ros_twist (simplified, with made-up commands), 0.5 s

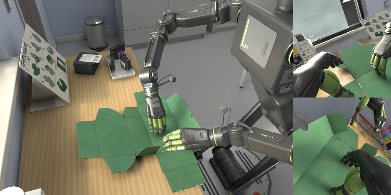R 461 -31 817, 0 1 -100, 3 100 1, 74, tips 16 0 124, 21 90 125, 5 89 125, -12 91 122, -28 92 108. L 455 149 906, 39 -41 -82, -87 12 -48, 85, tips 15 4 125, 21 -94 127, 4 -98 126, -12 -97 121, -28 -99 105. Base. Camera 723 672 1641, -21 -72 -66, -96 29 -1

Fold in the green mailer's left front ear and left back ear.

right_twist: {linear: {x: 0.000, y: 0.000, z: 0.000}, angular: {x: 0.00, y: 0.00, z: 0.00}}
right_gripper: {position: 0.072}
right_thumb: {thumb_x: 0.000, thumb_y: 0.000, thumb_z: 0.000}
right_index: {index_x: 0.000, index_y: 0.000, index_z: 0.000}
right_middle: {middle_x: 0.000, middle_y: 0.000, middle_z: 0.000}
right_ring: {ring_x: 0.000, ring_y: 0.000, ring_z: 0.000}
right_little: {little_x: 0.000, little_y: 0.000, little_z: 0.000}
left_twist: {linear: {x: 0.061, y: 0.000, z: 0.036}, angular: {x: 0.41, y: -0.17, z: -0.84}}
left_gripper: {position: 0.048}
left_thumb: {thumb_x: 0.000, thumb_y: -0.032, thumb_z: 0.000}
left_index: {index_x: 0.000, index_y: 0.030, index_z: 0.000}
left_middle: {middle_x: 0.000, middle_y: 0.037, middle_z: 0.000}
left_ring: {ring_x: 0.000, ring_y: 0.039, ring_z: 0.000}
left_little: {little_x: -0.001, little_y: 0.031, little_z: 0.004}
cmd_vel: {linear: {x: 0.000, y: 0.000}, angular: {z: 0.000}}
